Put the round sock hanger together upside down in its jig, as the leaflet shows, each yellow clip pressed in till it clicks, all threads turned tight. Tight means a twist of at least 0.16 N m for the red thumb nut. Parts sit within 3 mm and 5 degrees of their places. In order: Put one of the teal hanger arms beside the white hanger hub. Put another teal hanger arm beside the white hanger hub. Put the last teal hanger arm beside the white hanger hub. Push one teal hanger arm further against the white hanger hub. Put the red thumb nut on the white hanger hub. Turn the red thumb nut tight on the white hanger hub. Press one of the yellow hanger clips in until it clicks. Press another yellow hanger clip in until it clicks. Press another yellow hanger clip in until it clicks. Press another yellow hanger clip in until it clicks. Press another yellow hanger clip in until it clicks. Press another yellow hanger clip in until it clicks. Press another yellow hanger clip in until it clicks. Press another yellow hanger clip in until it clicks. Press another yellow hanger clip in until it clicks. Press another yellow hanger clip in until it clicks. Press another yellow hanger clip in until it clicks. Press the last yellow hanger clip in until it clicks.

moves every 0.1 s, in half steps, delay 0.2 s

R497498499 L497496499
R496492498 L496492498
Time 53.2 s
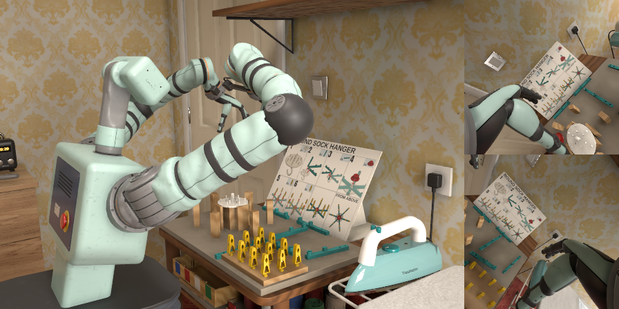C512 R526547540500600500586500550081t513490603i518589604m503590605e523527459 L501554615500600500414500450080t513510603i518411604m503410605e424537644

R496480498e494482497 L496482498e493478495
R495468496502500499500e487464494 L495468496502500499500e485458490
R493456495e483452491 L493454495501500497500e484446488
R493450495e484448496 L493448495e488446486
R496442498e483446498 L496442498e491444484
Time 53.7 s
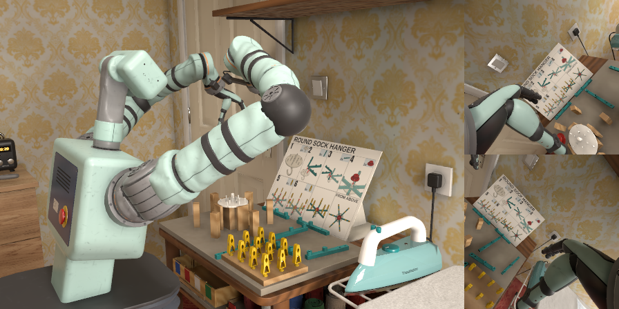C512 R526542540500600500586500550081t513490603i518589604m503590605e521523458 L501549614500600500414500450080t513510603i518411604m503410605e422532642

R500450500499500498500e486450499 L500450500e495450487
R501458502e488454500 L501458502e494456490
R500462500e489458497 L500460500e495458491
R499462498e491460496 L499462498e495460491
R499460498e490458499 L497460499e495458491
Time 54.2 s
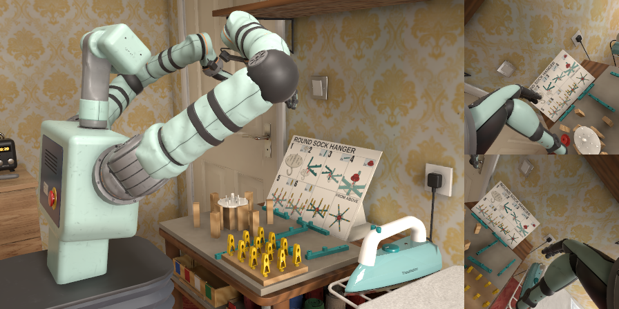C512 R525529539501600500586499550081t513490603i518589604m503590605e516508456 L500535614500600500414500450080t513510603i518411604m503410605e418517639

R497458499e490458499 L497458499e495458491
R497458499e491458501 L499460498e498460492
R500460500e493458500 L500462500e498460492
R500458500e491456501 L500458500e498456492
R500460500e491456501 L499458498e498458492
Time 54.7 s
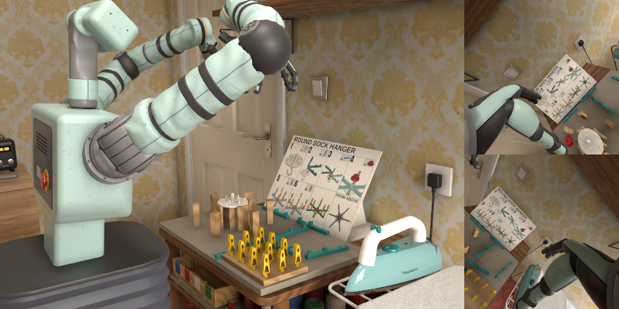C512 R525518539501600500586499550081t513490603i518589604m503590605e513496456 L500524614501600500414501450080t513510603i518411604m503410605e417504636

R500460500501500502500e493458500 L497460499e498460492
R500460500e493458500 L500462500500500500500e499460494
R500468500500500500500e496460500 L500468500e500462496
R500480500e497470499 L500480500e501472497
Le502488499
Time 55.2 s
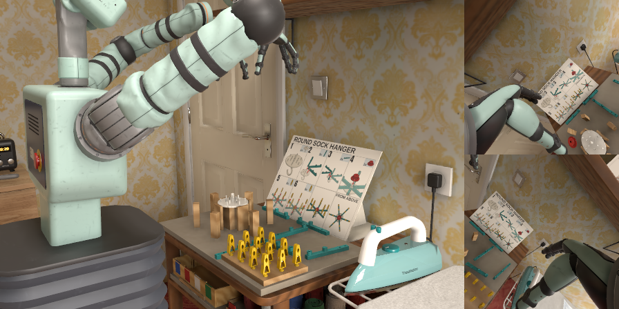C512 R526508540500600500586500550081t513490603i518589604m503590605e510483455 L501514615500600500414500450080t513510603i518411604m503410605e415492634

L500498500500500500500
hold
L497494499
R496494498500500500500
hold
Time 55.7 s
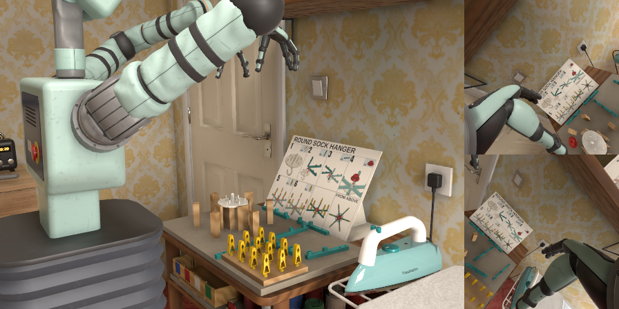C512 R526507540500600500586500550081t513490603i518589604m503590605e510479455 L501513615500600500414500450080t513510603i518411604m503410605e415489634

R496496498 B500499494
B500497483
B501496472
B501494461
B501492451
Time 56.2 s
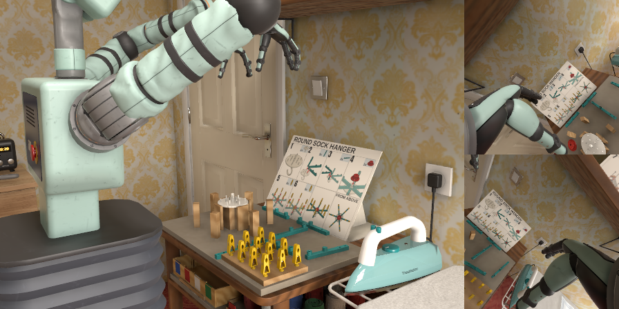C512 R527506536500600500588500547081t513490603i518589604m503590605e508479452 L504513611500600500412500453080t513510603i518411604m503410605e418489633

B501491442
B501490435
B501488429
B501488426
B501488425
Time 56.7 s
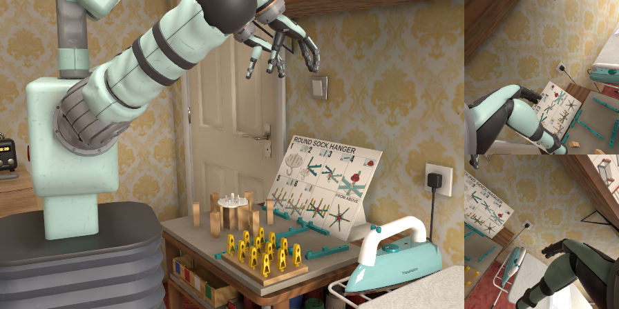C512 R532506506500600500596500527081t513490603i518589604m503590605e497479430 L526513585500600500404500473080t513510603i518411604m503410605e444489626

B501488424
B501488426
B501489431
B501490437
B501491444
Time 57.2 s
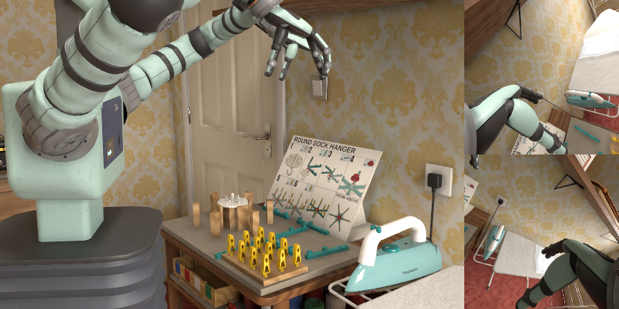C512 R528506465500600500600500499081t513490603i518589604m503590605e472479403 L544513542500600500400500501080t513510603i518411604m503410605e478489605

B501492452
B501494462
B501496474
B500498486
hold
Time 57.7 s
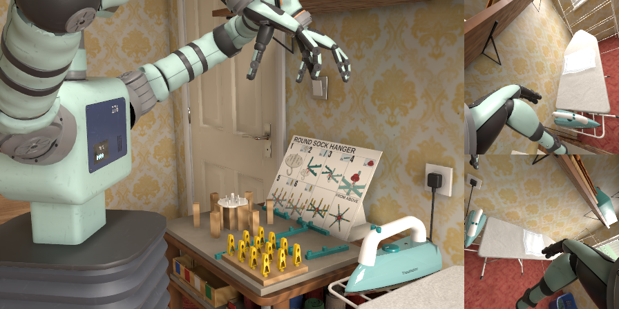C512 R519506440500600500598500480081t513490603i518589604m503590605e451479389 L549513513500600500402500520080t513510603i518411604m503410605e497489586

hold
hold
hold
hold
hold
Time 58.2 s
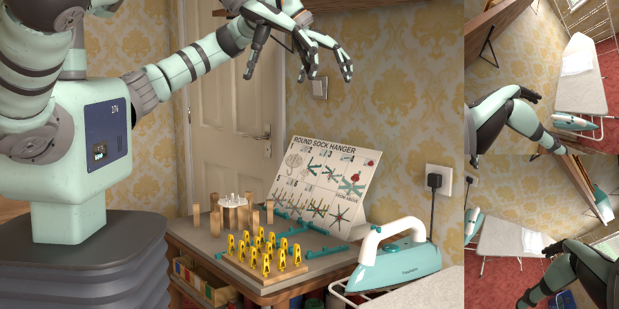C512 R518506439500600500598500479081t513490603i518589604m503590605e448479387 L550513512500600500402500521080t513510603i518411604m503410605e499489583

L503508514500506500500t500495501i500505501m500505500
L510524533500512500500t500490501i500510501m500511500
L514552545500516500500t500489501i500512501m500512500
L518576552500520500500t500488500i500511500m500512500
L519588554500522500500t500489500i500511500m500512500
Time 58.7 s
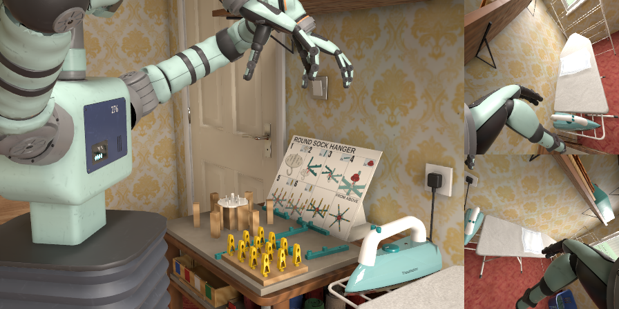C512 R518506439500600500598500479081t513490603i518589604m503590605e448479387 L552517516500600500404500527072t513503605i518419606m503418605e499491587

L519590549500522500500t500489500i500511500m500512500
L517590546500522500500t500488500i500511500m500512500
L515590547500522500500t500489500i500512500m500512500
L515592547500520500500t500490500i500506500m500505500
L517592546500520500500t500497500i500506500m500505500
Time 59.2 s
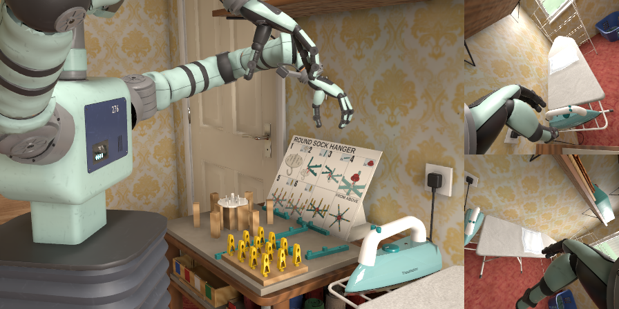C512 R518506439500600500598500479081t513490603i518589604m503590605e448479387 L557542530500600500412500547037t513486605i518436606m503437605e496507600

L517592546500522500500t500496500m500504500
L516592544500522500500t500497499i500504499m500502499
L516592544499522498500t501487496i500509497m500505498
L516592544499522498500t500498500i500502500m500501500
L515592542500522500500t500493499i500504499m500503500
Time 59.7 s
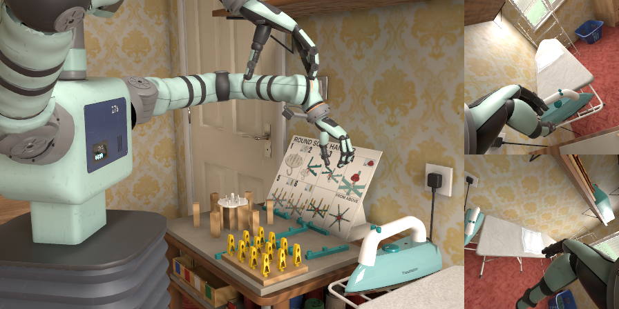C512 R518506439500600500598500479081t513490603i518589604m503590605e448479387 L563569542500600500423500564020t513478604i518445605m504444605e492520607

L514592540502522499500t501489497i500506498m500504499
L514594540502522499500t500504501i500496501m500499501
L514594540502522499500m500497501
L516594539501522497500
L515592538501522497500
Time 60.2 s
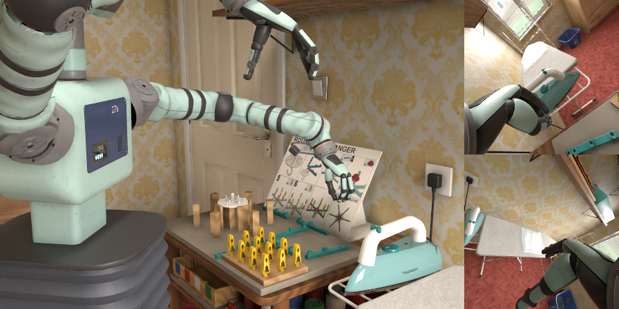C512 R518506439500600500598500479081t513490603i518589604m503590605e448479387 L568596554499600500438500579010t513470603i518449604m504447605e491536607

L513592534502520499500
L510586529502520499500
L504568516502514499500
L501544506502508499500
L500518500
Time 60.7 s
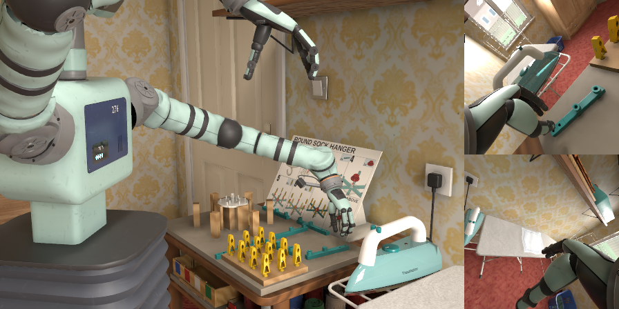C512 R518506439500600500598500479081t513490603i518589604m503590605e448479387 L572622564499600499455501589020t513477604i518444606m504444605e495554595

L497502499
hold
hold
hold
hold
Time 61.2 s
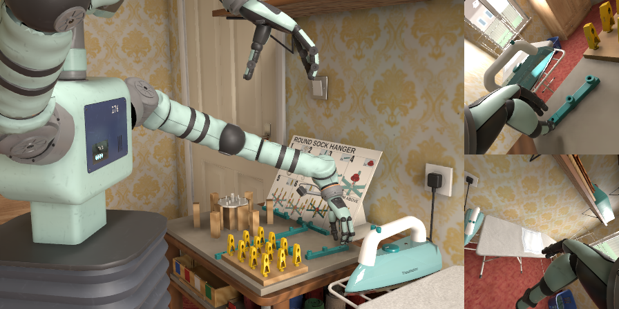C512 R518506439500600500598500479081t513490603i518589604m503590605e448479387 L572626564500600500457500590020t513477604i518444606m504444605e496557589

hold
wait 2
L495492496
L494492497
hold
hold
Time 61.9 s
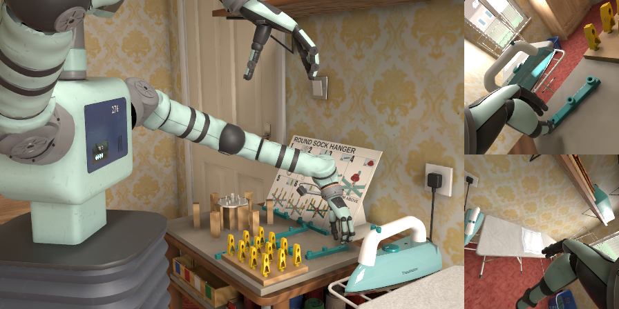C512 R518506439500600500598500479081t513490603i518589604m503590605e448479387 L572626564500600500457500590020t513477604i518444606m504444605e496557590

L497498499
L496508498
L495520499
L495524499
L496518498
L496508498
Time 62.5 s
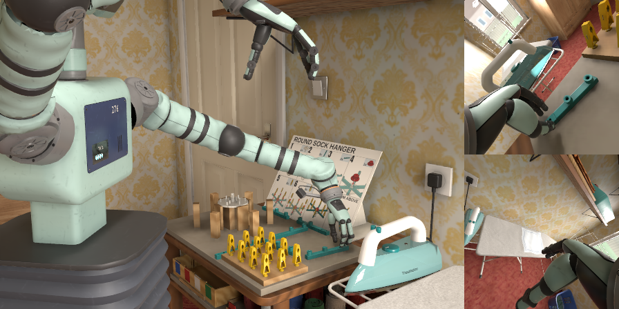C512 R518506439500600500598500479081t513490603i518589604m503590605e448479387 L571629564500600500457500590020t513477604i518444606m504444605e496559588

hold
hold
hold
L497498499t500494500i500506500m500505500
L497500499
Li500506500m500505500
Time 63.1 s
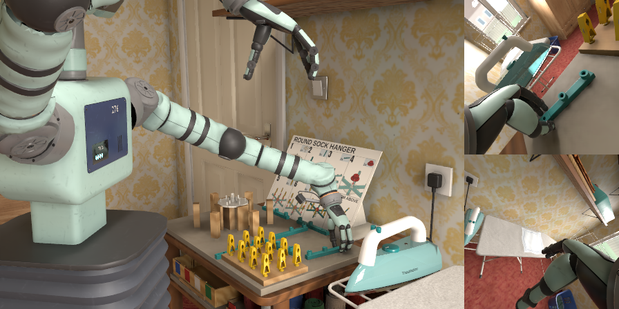C512 R518506439500600500598500479081t513490603i518589604m503590605e448479387 L571632564500600500457500590020t513477604i518444606m504444605e497560586

Lt500499500m500505500
L497496499t500496499i500504499m500501499
Lt501489496i500507497m500502498
Lt501483494i499510496m500503498
L497492499t501483494i499511496m500505498
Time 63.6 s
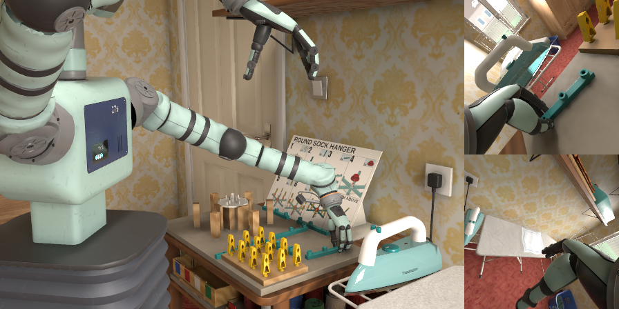C512 R518506439500600500598500479081t513490603i518589604m503590605e448479387 L571632564500600500457500590011t513473605i518450606m503450605e497560585

L494472501
L488452507e485474550
L467440523e467462579
L441438538e448458594
L426442547
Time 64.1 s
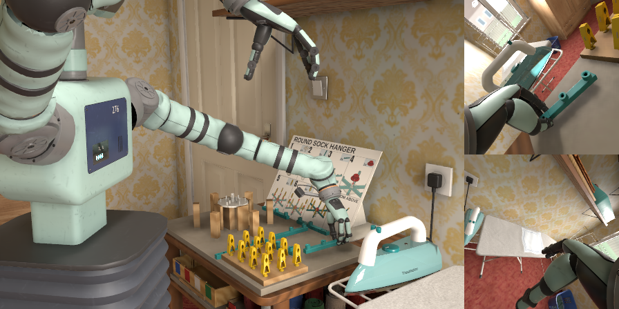C512 R518506439500600500598500479081t513490603i518589604m503590605e448479387 L570626565500600500457500590009t512472604i518450606m503449605e495557592

L423450551
L422456554
L422458554
L421460555498502501500
L419462556498504501500
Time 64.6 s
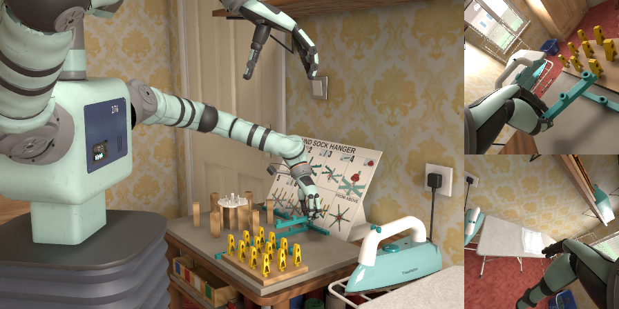C512 R518506439500600500598500479081t513490603i518589604m503590605e448479387 L550612579501600500457500590009t512472604i518451606m503449605e478545616

L419466556499508503500e443436533
L419468556499514503500
L418470558499518503500
L420472557499518505500e458444510
L424476553499516505500e460452507
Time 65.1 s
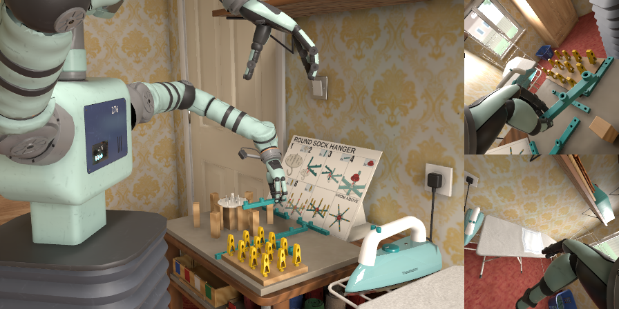C512 R518506439500600500598500479081t513490603i518589604m503590605e448479387 L529604595500600500464500593009t512472604i518451606m503449605e461528627

L430480547499516503500t503484495e462468506
L428482548499518503500e452488509
L422484554499518503500e436508513
L416486559499518503500e419532516
L413492561500518504500e417548513
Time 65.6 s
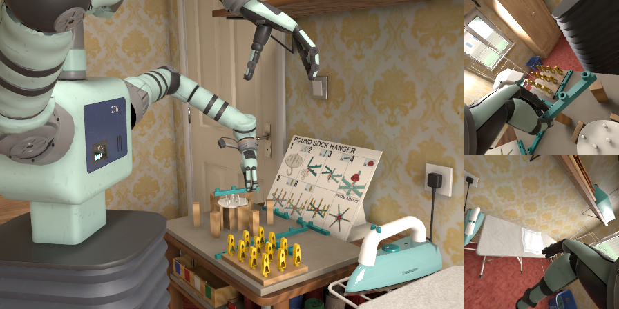C512 R518506439500600500598500479081t513490603i518589604m503590605e448479387 L509599609498600500479500598009t513472604i518450606m503449605e449516630

L418508558500518504500e432554506
L431532549499516503500e453560502
L455542530499512503500e470564496
L479540512502508503500e488552495
L493528504e502530496
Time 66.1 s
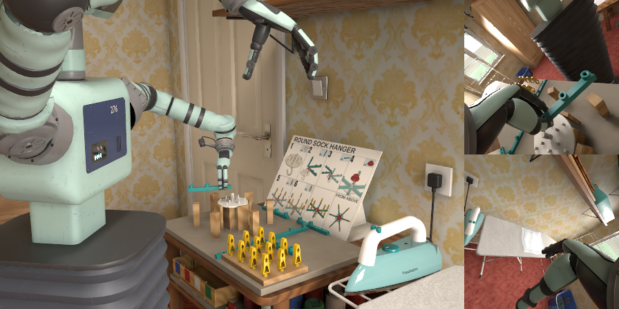C512 R518506439500600500598500479081t513490603i518589604m503590605e448479387 L489603624496600499495501600009t513472604i518450606m503450605e429529632

L497510499e502508499
L496500498
hold
hold
hold
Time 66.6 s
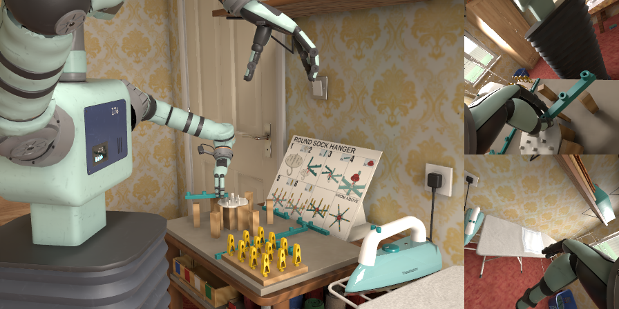C512 R518506439500600500598500479081t513490603i518589604m503590605e449480387 L487608625495600500497500600009t513472604i518450606m503450605e428536632

hold
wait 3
L498502497497500502500
L498508497495500503500
L499508498
L497506499
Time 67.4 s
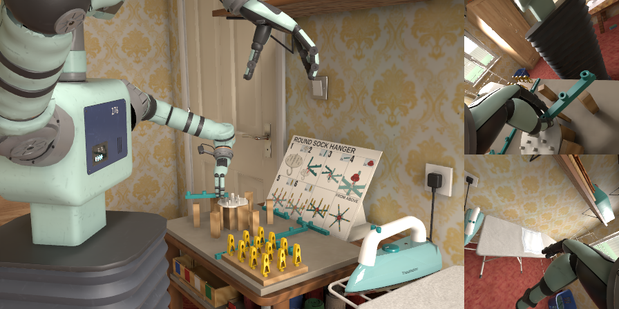C512 R518506439500600500598500479081t513490603i518589604m503590605e448480388 L487609625494600499497501600009t513472604i518450606m503450605e428536632

L496508498
L496510498
L497506499
L497502499
hold
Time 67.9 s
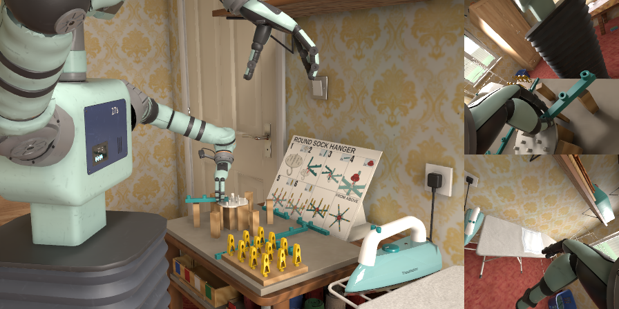C512 R518506439500600500598500479081t513490603i518589604m503590605e448480388 L487612624493600498497502600009t513472604i518450606m503450605e429539631

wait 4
L499496498t501492497i500506498m500502499
Lt500499500i500501500m500501500
Lt500501500i500499500m500499500
L497492499t500501500i500498500m500498500
L497474499t500502500i500498500m500497500
L503454494t500502500i500497500m500497500
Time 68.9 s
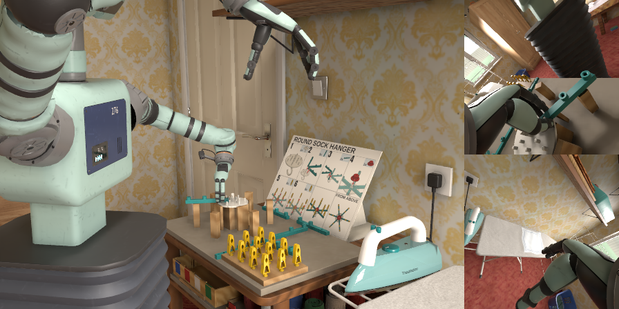C512 R518506439500600500598500479081t513490603i518589604m503590605e449480388 L487612624493600498497502600011t513473605i518449606m503449605e429540631

L525446479501492497500t500503500i500497500m500497500
L550452462501482497500i500497500
L566470451501476497500
L577490445502474496500i500499499e538502499
L578506444502472496500e549508497
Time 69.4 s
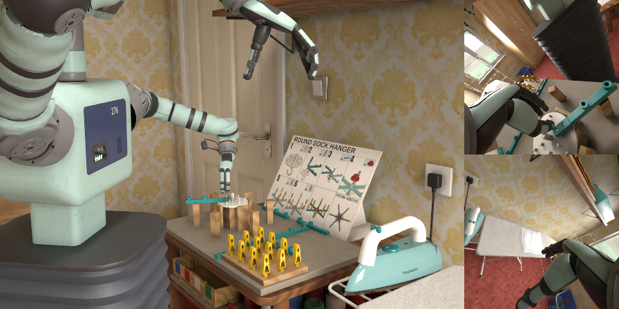C512 R518506439500600500598500479081t513490603i518589604m503590605e448480388 L493602620494600498491501600019t513476605i518445606m503445605e430534632

L578514444502472496500
L577522445501474495500
L575526446501474495500
L570536449501476495500
L564548452501478495500
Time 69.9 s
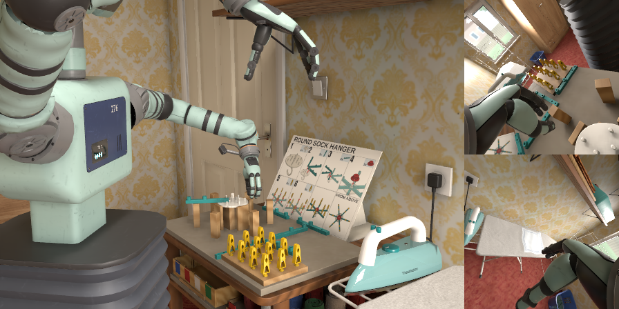C512 R518506439500600500598500479081t513490603i518589604m503590605e448479387 L515605605496600499466500594020t513477605i518444605m503444605e443537631

L553560460501480495500
L540564470501484495500
L521554481
L507540492
L500520496
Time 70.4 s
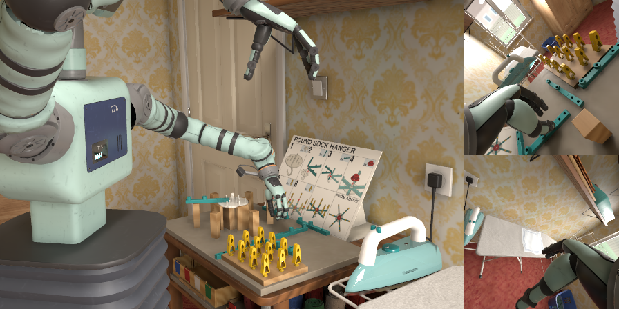C512 R518506439500600500598500479081t513490603i518589604m503590605e448479387 L531620594499600500449500586020t513477605i518444605m503444605e454552625

hold
hold
hold
hold
hold
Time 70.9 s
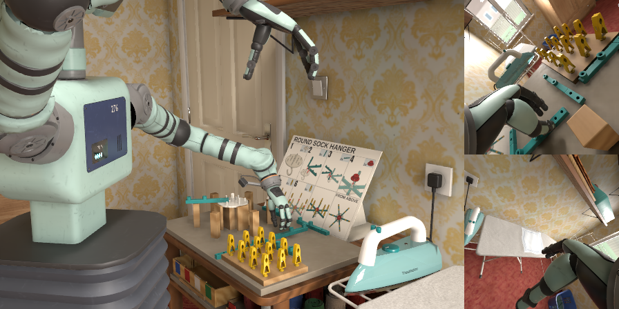C512 R518506439500600500598500479081t513490603i518589604m503590605e448479387 L532625593500600500448500585020t513477605i518444605m503444605e455556623

L497496499
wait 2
L494472501
L485448506
L464434518500498500500
L443428530
L427434537
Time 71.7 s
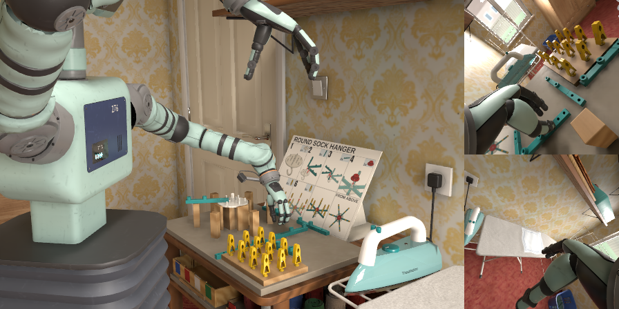C512 R518506439500600500598500479081t513490603i518589604m503590605e448479387 L531620594500600500448500585020t513477605i518444605m503444605e453552625

L417446540498504501500
L415456544498512501500
L413464545499522503500
L409470547501530502500
L409476550500534500500
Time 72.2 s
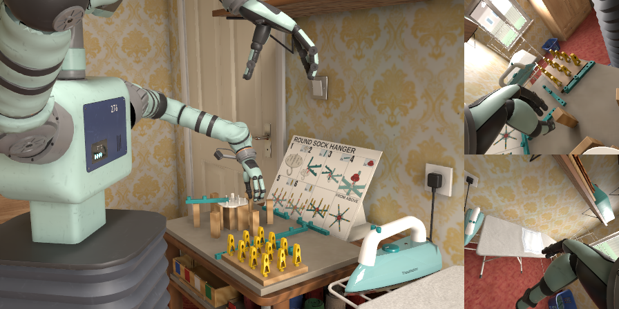C512 R518506439500600500598500479081t513490603i518589604m503590605e448479387 L512605604501600500450500587020t513477605i518444605m503444605e435534632

L408482548498536501500e435524491
L406488549499536503500e436542486
L409502550501536502500e450538485
L419516544501532502500e466518489
L447526528501524502500e484514493
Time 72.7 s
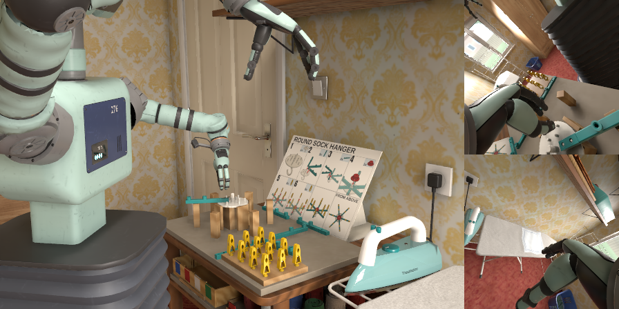C512 R518506439500600500598500479081t513490603i518589604m503590605e449479387 L487599618501600499480501598020t513477605i518444605m503444605e416537630

L474530510502514503500e501514497
L490520503501506502500
hold
hold
hold
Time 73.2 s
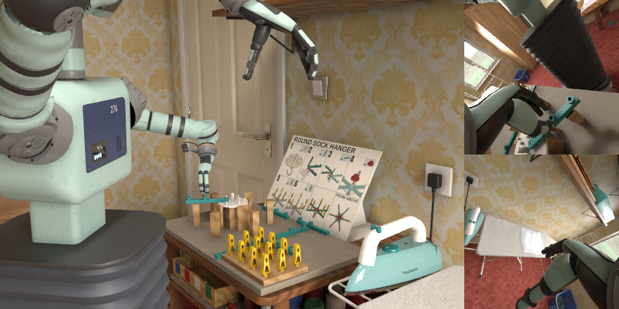C512 R518506439500600500598500479081t513490603i518589604m503590605e449479387 L475606625500600500498500600020t513477605i518444605m503444605e412542628

hold
hold
hold
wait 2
L498496497
L499496498
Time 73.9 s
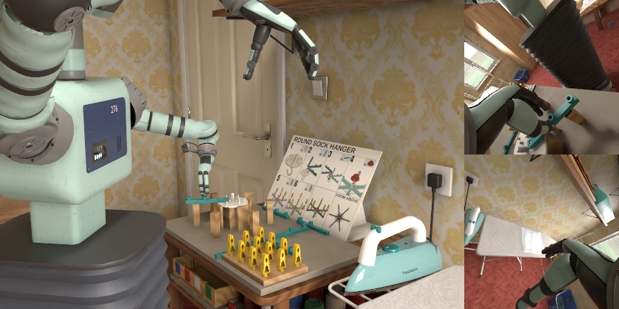C512 R518506439500600500598500479081t513490603i518589604m503590605e449479387 L475606625500600500498500600020t513477605i518444605m503444605e412542628

hold
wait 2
L499510494
L499524491
L499526494
L498520497
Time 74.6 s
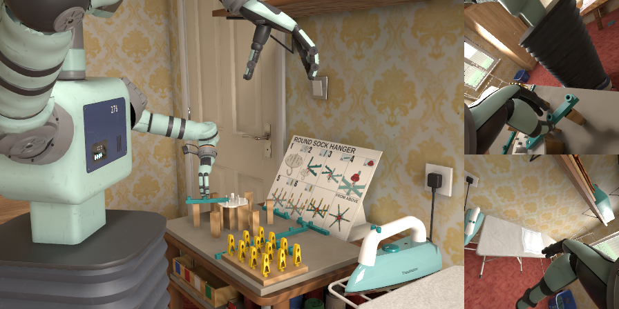C512 R518506439500600500598500479081t513490603i518589604m503590605e449479387 L476608624500600500498500600020t513477605i518444605m503444605e412543628

L499510498
hold
hold
hold
Lt500494500i500504500m500505500
L497498499
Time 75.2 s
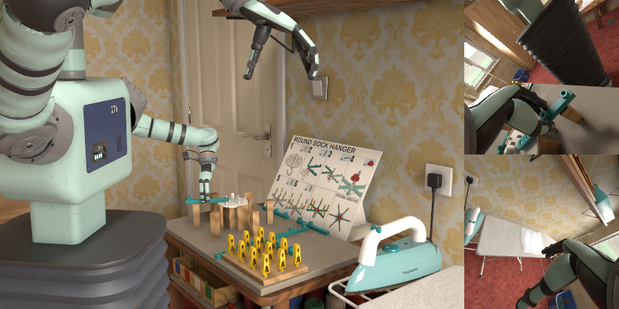C512 R518506439500600500598500479081t513490603i518589604m503590605e448479387 L476612624500600500498500600020t513477605i518444605m503444605e413546628

Lt500494500i500504500m500505500
Lt500494500i500504500
Lt500500499i500502500m500500499
Lt500493498i499503499m500503499
Lt501487495i499506497m501505498
L499494498t502482494i499509497m501506498
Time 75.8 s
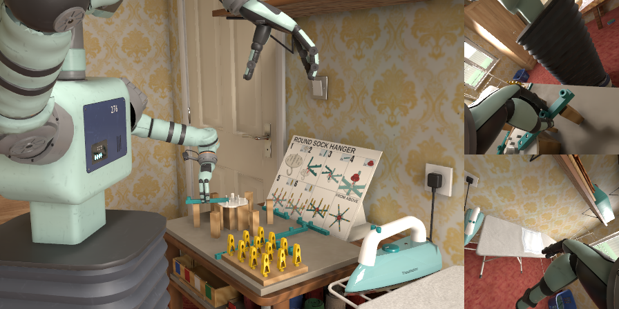C512 R518506439500600500598500479081t513490603i518589604m503590605e449479387 L476612624500600500498500600012t513473605i518448605m503448605e413546628

L499482498
L498468497i500509497
L496464498502498499500t501485494m500507497
L496472498503498501500
L496492498
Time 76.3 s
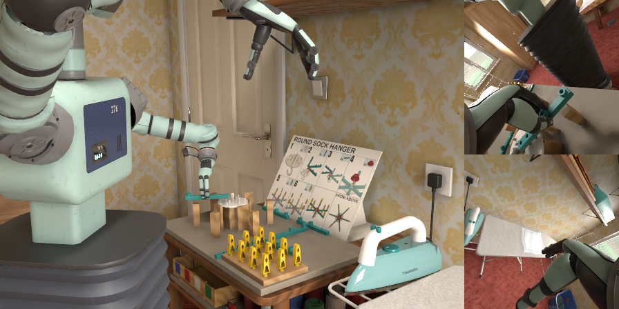C512 R518506439500600500598500479081t513490603i518589604m503590605e448479387 L476608624500600500498500600009t513470604i518449605m504449605e412544628

L496510498
L499510498
hold
hold
hold
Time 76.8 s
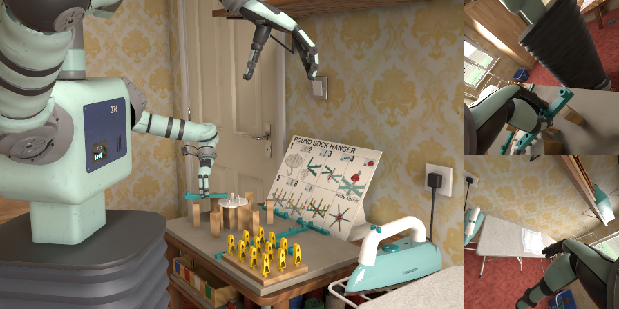C512 R518506439500600500598500479081t513490603i518589604m503590605e449479387 L475608624500600501497499600009t513470604i518449605m504449605e411543628

hold
hold
hold
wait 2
L498500501496504498500
L500506504493506495500
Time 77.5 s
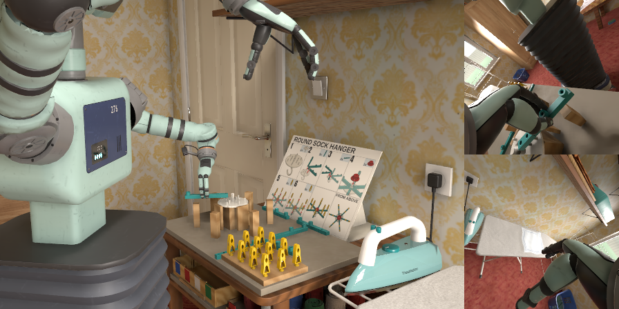C512 R518506439500600500598500479081t513490603i518589604m503590605e449479387 L475608624500600501497499600009t513470604i518449605m504449605e411543628

L501508502
L499506498
L497508499
L497510499
L499508498
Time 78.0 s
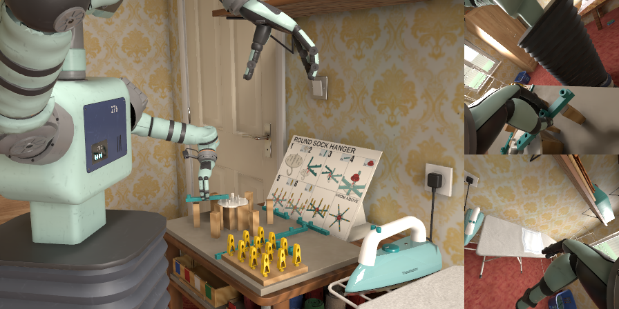C512 R518506440500600500598500479081t513490603i518589604m503590605e449479387 L476611625502600497500503600009t513470604i518449605m504449605e413546628

hold
L499498498
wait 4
Lt501492498i499505499m500503499
L497496499t499500500i500501500m500501500
Lt500501500i500499500m500499500
L499492498t500501500i500498500m500498500
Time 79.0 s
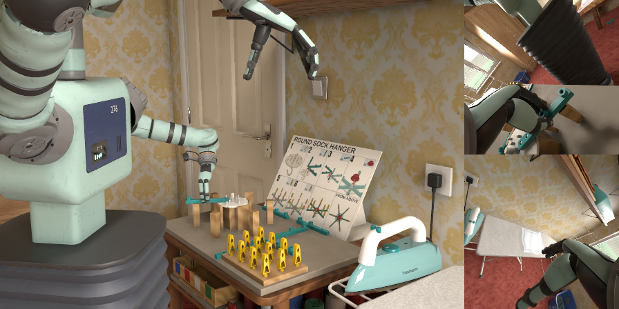C512 R518506439500600500598500479081t513490603i518589604m503590605e449479387 L476612625502600498500502600010t513471605i518449605m504449605e413547627

L501470497t500501500i500498500m500498500
L506448494t500502500i500497500m500497500
L535446477500490500500t500503500
L568456459498480501500t500503500i500499500
L587476450498476501500
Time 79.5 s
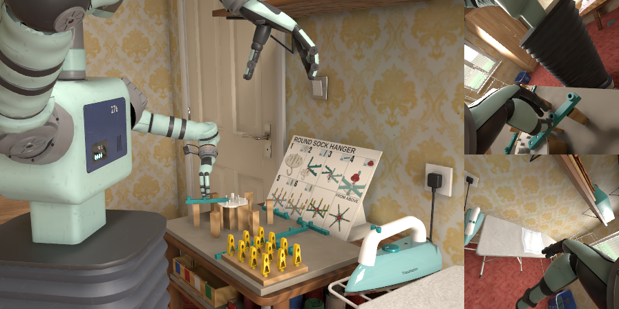C512 R518506440500600500598500479081t513490603i518589604m503590605e449479387 L478605624502600498499502600016t513474605i518446605m504446606e413543628

L592492447501474502500
L594504446501472502500t500501500
L594512446500472500500
L592518447501474497500
L589524449501474497500i500499500
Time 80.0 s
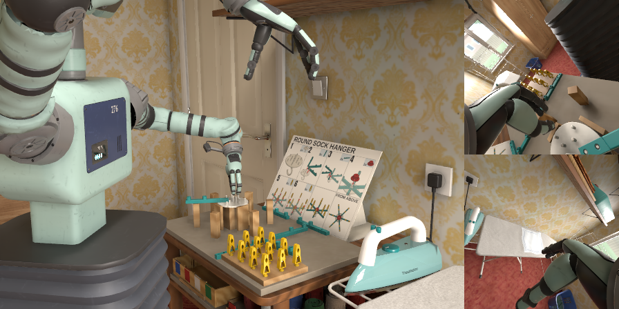C512 R518506439500600500598500479081t513490603i518589604m503590605e449479387 L502603610500600498475501597019t513476605i518445605m504445606e427543630

L586534449501474497500
L583544452502474499500
L573556458502478499500
L558566464501484497500
L534558478501490497500
